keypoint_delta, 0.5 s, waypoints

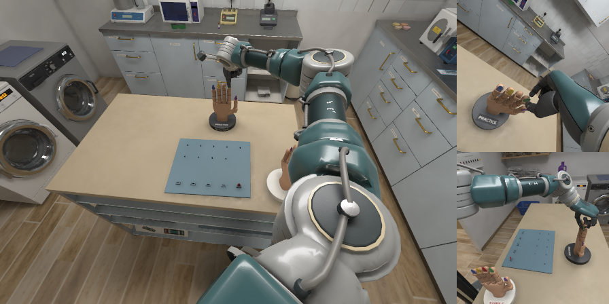R 5 465 738, 2 100 10, 11 -10 99, 4, tips 15 33 124, 16 61 126, 6 43 74, -10 41 65, -22 40 58. Base. Camera 717, 0 80 60, 100 0 0

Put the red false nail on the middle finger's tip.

R507490433500500495501499504t500500500i500500500m500500500r500500502l501500502 B500499500
